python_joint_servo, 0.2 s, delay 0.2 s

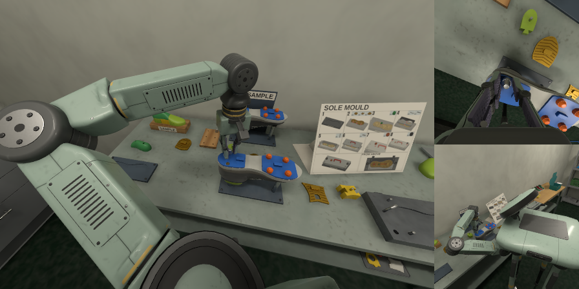R joints -47 112 67 123 59 95 95, 554 -129 990, 0 0 -100, 6 -100 0, 23. Torso joints 618. Base. Head -12 45. Camera 236 -17 1350, 69 -15 -71, -21 -98 0
arm.servo_j([-0.828, 1.962, 1.177, 2.150, 1.031, 1.662, 1.657])
arm.gripper.move(0.023)
torso.move(0.618)
base.move(0.000, 0.000, 0.000)
head.move(-0.208, 0.785)

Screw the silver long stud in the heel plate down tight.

arm.servo_j([-0.828, 1.959, 1.174, 2.148, 1.031, 1.665, 0.773])
head.move(-0.211, 0.784)
